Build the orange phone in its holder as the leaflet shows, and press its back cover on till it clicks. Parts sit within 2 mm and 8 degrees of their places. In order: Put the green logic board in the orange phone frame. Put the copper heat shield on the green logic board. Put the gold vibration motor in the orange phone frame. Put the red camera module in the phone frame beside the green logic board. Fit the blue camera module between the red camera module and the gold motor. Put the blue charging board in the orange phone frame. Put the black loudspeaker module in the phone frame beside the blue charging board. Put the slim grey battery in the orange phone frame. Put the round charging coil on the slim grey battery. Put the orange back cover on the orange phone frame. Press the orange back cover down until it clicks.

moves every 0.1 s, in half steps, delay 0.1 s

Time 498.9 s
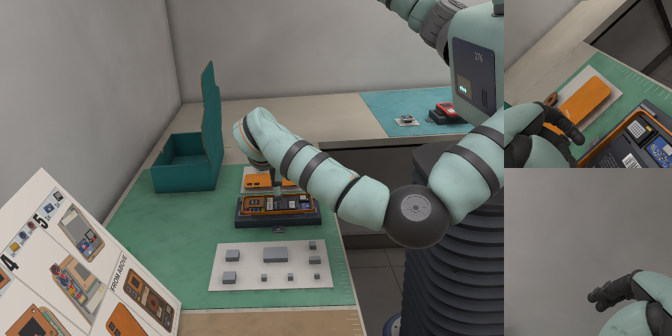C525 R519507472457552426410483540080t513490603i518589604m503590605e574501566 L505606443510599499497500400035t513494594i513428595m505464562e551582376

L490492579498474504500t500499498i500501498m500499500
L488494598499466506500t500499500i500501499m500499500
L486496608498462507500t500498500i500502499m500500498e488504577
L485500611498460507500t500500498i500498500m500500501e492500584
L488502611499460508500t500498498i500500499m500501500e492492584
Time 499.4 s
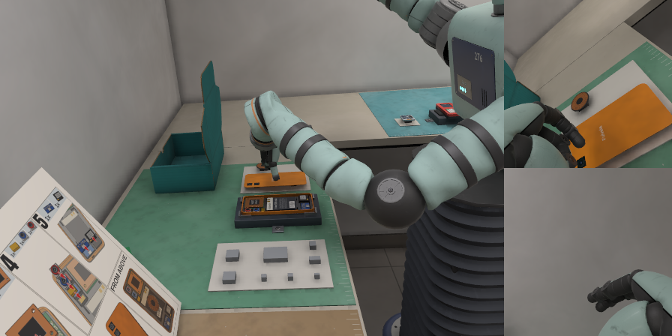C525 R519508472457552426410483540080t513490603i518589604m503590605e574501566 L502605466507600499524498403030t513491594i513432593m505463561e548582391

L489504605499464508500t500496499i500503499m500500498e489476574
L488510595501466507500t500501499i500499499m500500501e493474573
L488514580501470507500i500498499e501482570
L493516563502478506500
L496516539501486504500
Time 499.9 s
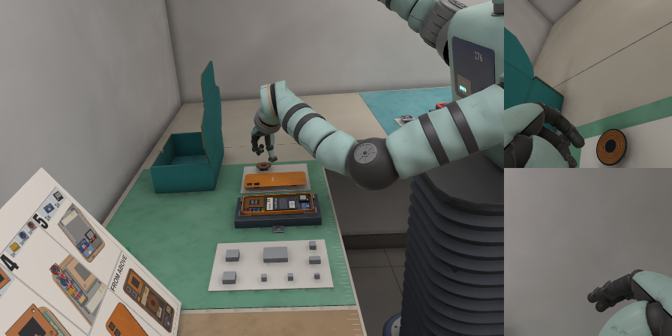C525 R519507472457552426410483540080t513490603i518589604m503590605e574501566 L498608493502600499554498416029t513490591i513431592m505463562e546577412

L498514520501490504500
L501508507
hold
L503498497500500500500
hold
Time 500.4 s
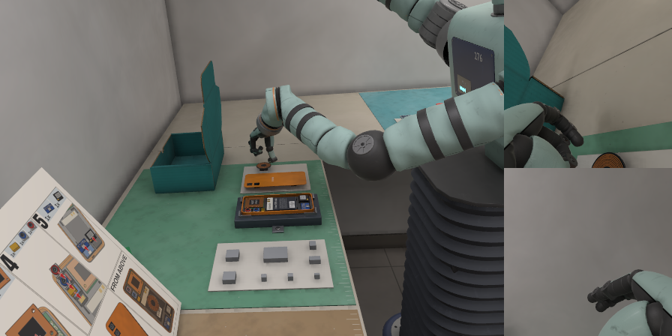C525 R519507472457552426410483540080t513490603i518589604m503590605e574501566 L497612500500600500561500421031t513491591i513430591m505463563e547577418

hold
L502502496500502500500
L501510494
L501516494
L503516497
L503512497
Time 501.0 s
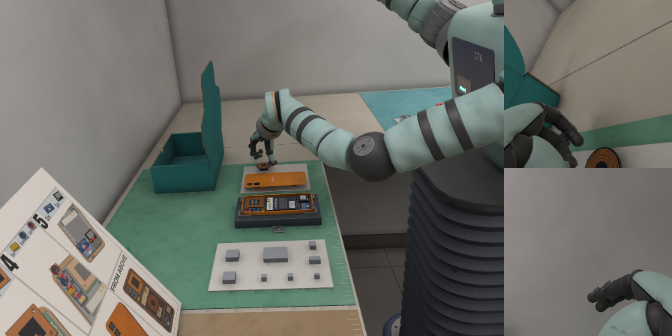C525 R519507472457552426410483540080t513490603i518589604m503590605e574501566 L497615499500600500560500420031t513491591i513430591m505463563e548578418

L502506499
L502502499
hold
L503496497
hold
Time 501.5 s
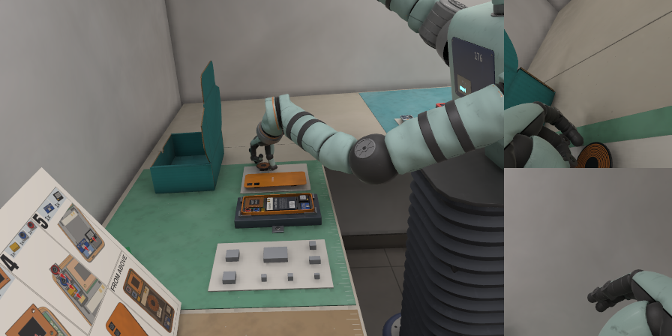C525 R519507472457552426410483540080t513490603i518589604m503590605e574501566 L497617499500600500560500420031t513491591i513430591m505463563e549579418

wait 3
L503496497
hold
hold
Lt500498500i500503500
Lt500496499i500505500
hold
Lt501495500i501505500
Lt501496500i501505500
Li501505500
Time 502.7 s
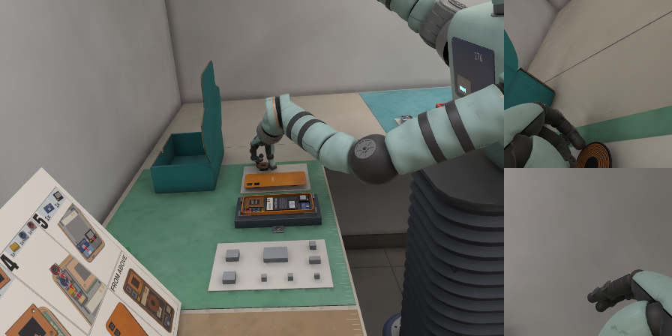C525 R519507472457552426410483540080t513490603i518589604m503590605e574501566 L497617499500600500560500420024t513486590i513436591m505463563e549579418

Lt500501500i500501500
Lt499500500i500502499m500500499
L503496497t499498500i500503499m500500497
L503484497
L502474493t501496499i501504499m500500497
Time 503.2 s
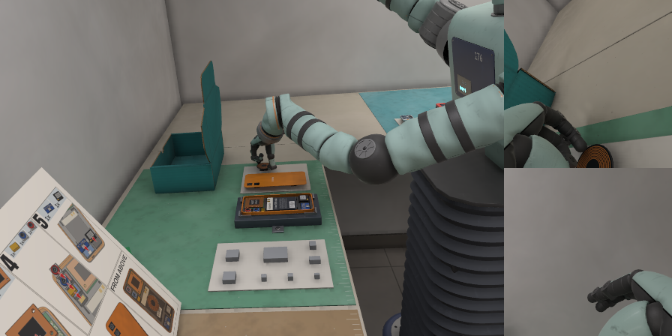C525 R519508472457552426410483540080t513490603i518589604m503590605e574501566 L497617499500600500560500420022t513485591i514439591m505463561e549579418

L505468475t501496499i501505499m500500497
L510470453
L514476426m500500497e494512427
L516484404e497514406
L519490388e508518397
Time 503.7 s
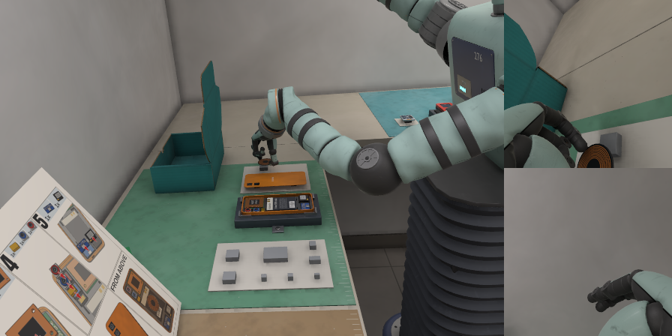C525 R519507472457552426410483540080t513490603i518589604m503590605e574501566 L498610490499600500560500420021t514485591i514439592m505463557e547580407

L521494384m500499498e517518395
L521496387
L518498397
L517500411
L514500423
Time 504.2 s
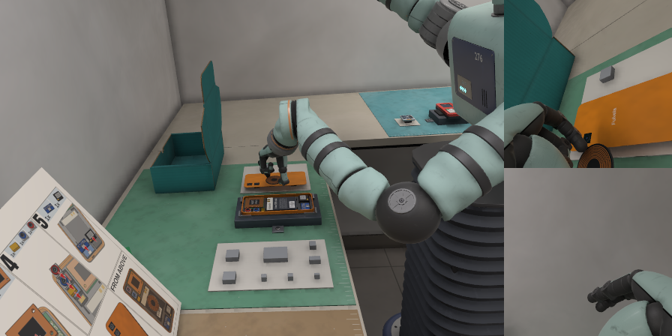C525 R519507472457552426410483540080t513490603i518589604m503590605e574501566 L503609460499600500560501420022t514485591i514439592m505462554e552584379

L510502437
L508502450
L508504465
L505504478500498500500
L504502489
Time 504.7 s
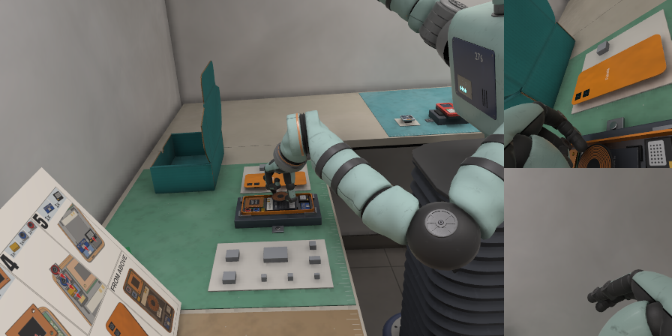C525 R519507472457552426410483540080t513490603i518589604m503590605e574501566 L505610444500600500560500420022t514485591i514439592m505462554e558584365

hold
hold
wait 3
L501498502
hold
hold
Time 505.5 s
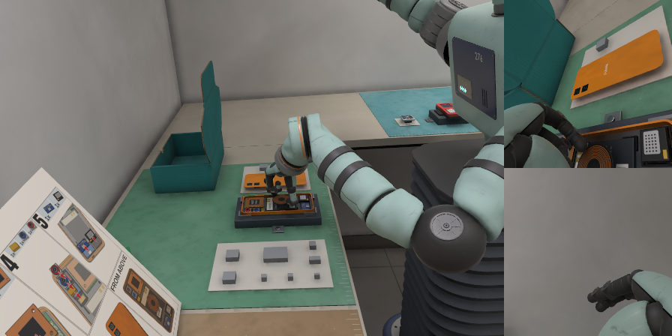C525 R519507472457552426410483540080t513490603i518589604m503590605e574501566 L505611443500600500561500421022t514485591i514439592m505462554e559585364

hold
L502500499497498503500
L502502499494498505500
L501504502
L501504502498500501500
hold
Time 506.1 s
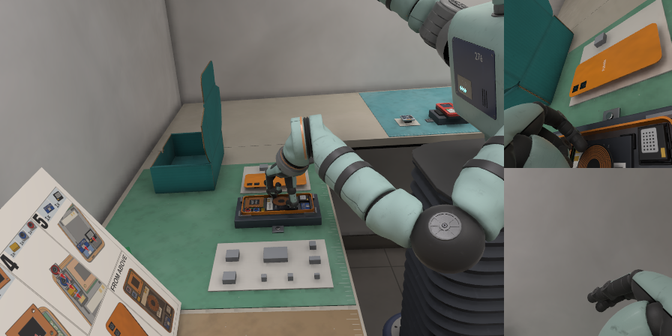C525 R519507472457552426410483540080t513490603i518589604m503590605e574501566 L505613443498600497562499421022t514485591i514439592m505462554e558585365

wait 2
Lt500498499i500503499
Lt500499500i500501500
Lt500501500i500499500
Lt500502500i500498500
Lt500503500i500497500
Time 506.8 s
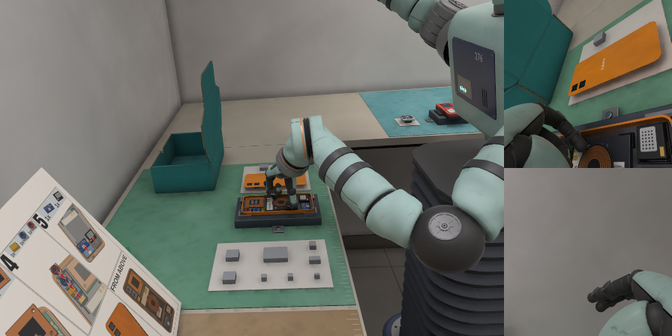C525 R519507472457552426410483540080t513490603i518589604m503590605e574501566 L505613443498600497562499421022t514485591i514438592m505462554e559585365

Lt498504500i499495500m500501503
Lt499502500m500501505
Lm500500505
Lm500500503
Lm500500502
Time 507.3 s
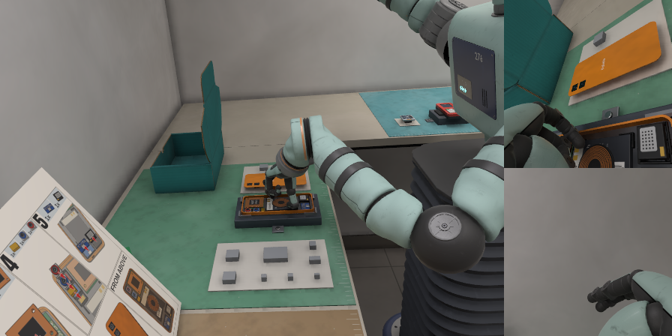C525 R519507472457552426410483540080t513490603i518589604m503590605e574501566 L505613443498600497562499421028t513489591i513433592m505463559e559585365

L503494500
L503488500
L502480499m500500501
L502474499
L503474500m500500501
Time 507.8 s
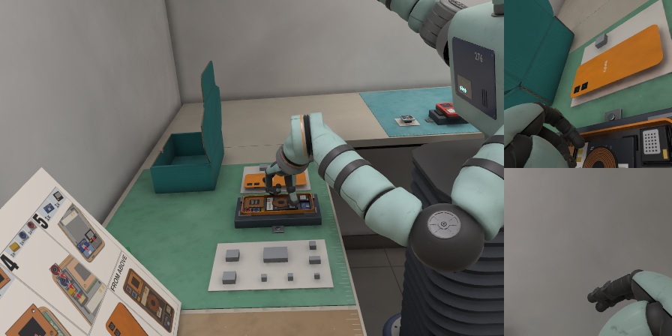C525 R519507472457552426410483540080t513490603i518589604m503590605e574501566 L505611443497600497562499421028t513488591i513433592m505463561e558584365

L503476500m500500501
L502480499
Lm500500501
hold
hold
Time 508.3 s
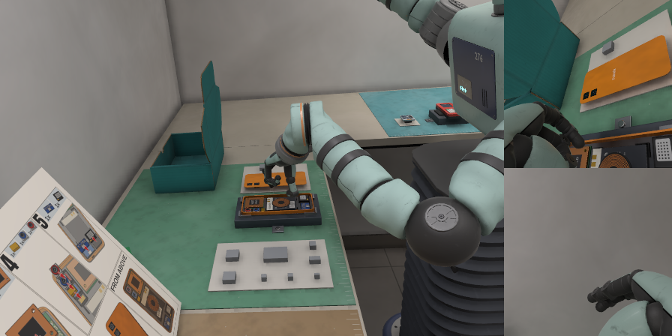C525 R519507472457552426410483540080t513490603i518589604m503590605e574501566 L505606442497600497562499421028t513488591i513433592m505463562e556581364

Li500499501
Lt501504506i499495507
Lt501511512i499487512
Lt500518511i500483510
Lt501517506i501488505
Lt499510501i501493500
Lt499505499
